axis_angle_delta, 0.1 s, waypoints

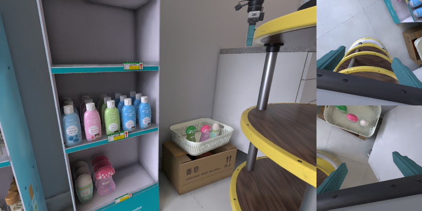R 155 -608 918, -4 -20 -98, -21 -96 20, 107. L 405 75 1060, 0 0 -100, 0 -100 0, 110. Camera 412 405 824, 23 -93 -28, -97 -24 1

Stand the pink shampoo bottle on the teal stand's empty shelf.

right position: 1.0 -0.1 -2.7; rotation: 0.64 -0.15 0.76 1.3
left position: -1.5 1.5 0.0; rotation: 0.46 0.89 -0.08 0.3
